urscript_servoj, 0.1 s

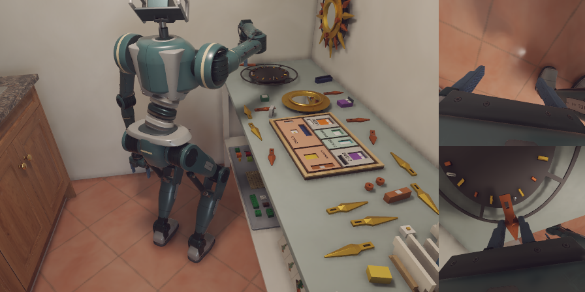R joints 93 12 -92 50 -87 91 -76, 607 -101 899, 1 0 -100, -91 -42 -1, 29. L joints 9 29 -108 31 -143 2 -111, 96 375 295, -1 1 -100, 0 -100 -1, 110. Torso joints 307. Base. Camera -1030 -848 1532, 72 42 -56, 48 -88 -4
servoj([1.6278, 0.2024, -1.5984, 0.8708, -1.5195, 1.5843, -1.3332]) # right
rq_move(189) # right
servoj([0.1640, 0.4979, -1.8801, 0.5430, -2.4962, 0.0369, -1.9439]) # left
rq_move(0) # left
set_torso([0.307])
set_base([0.000, 0.000, 0.0000])

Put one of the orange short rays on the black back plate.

servoj([1.5910, 0.1978, -1.6084, 0.8657, -1.5376, 1.5396, -1.3413]) # right
rq_move(211) # right
set_base([0.000, 0.000, -0.0001])
